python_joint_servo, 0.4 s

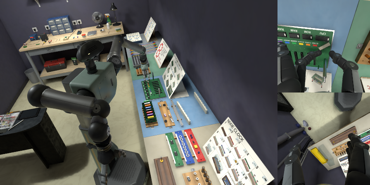R joints -7 139 1 93 -77 48 13, 429 -523 451, 0 0 -100, 0 100 0, 126, tips 0 -75 145, 23 74 147, 0 74 147, -23 74 147. L joints 54 115 -100 84 -47 21 3, 114 750 89, 3 -4 -100, -48 88 -4, 19, tips 0 24 144, 23 -100 132, 0 -13 145, -23 -98 133. Torso joints 804. Base. Camera 789 -895 1188, -35 73 -59, 93 34 -13
right.servo_j([-0.122, 2.424, 0.026, 1.631, -1.347, 0.835, 0.227])
right.gripper.move(0.126)
right.move_thumb(0.000, -0.075, 0.145)
right.move_index(0.023, 0.074, 0.147)
right.move_middle(0.000, 0.074, 0.147)
right.move_ring(-0.023, 0.074, 0.147)
left.servo_j([0.940, 2.010, -1.752, 1.459, -0.820, 0.372, 0.056])
left.gripper.move(0.019)
left.move_thumb(0.000, 0.024, 0.144)
left.move_index(0.023, -0.100, 0.132)
left.move_middle(0.000, -0.013, 0.145)
left.move_ring(-0.023, -0.098, 0.133)
torso.move(0.804)
base.move(0.000, 0.000, 0.000)

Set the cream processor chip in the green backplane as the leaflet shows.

left.servo_j([0.820, 1.953, -1.726, 1.425, -0.744, 0.414, -0.371])
left.gripper.move(0.011)
left.move_thumb(0.000, 0.019, 0.144)
left.move_index(0.023, -0.102, 0.129)
left.move_middle(0.000, -0.012, 0.144)
left.move_ring(-0.023, -0.102, 0.129)
